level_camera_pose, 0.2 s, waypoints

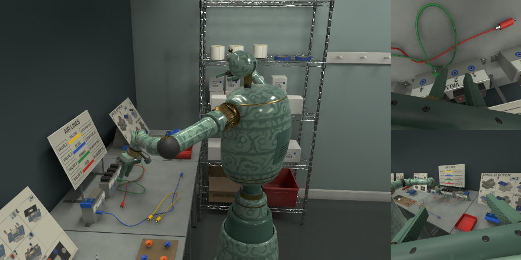R 176 377 2030, -83 16 -53, -54 -1 84, 110. L -347 739 1413, -41 91 -1, -51 -23 -83, 30. Base. Camera 834, 0 34 94, 100 0 0
R544594757417516447446499584110 L413685603459591499449477417030 B500500500

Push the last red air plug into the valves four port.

L414687594467594491425468442030
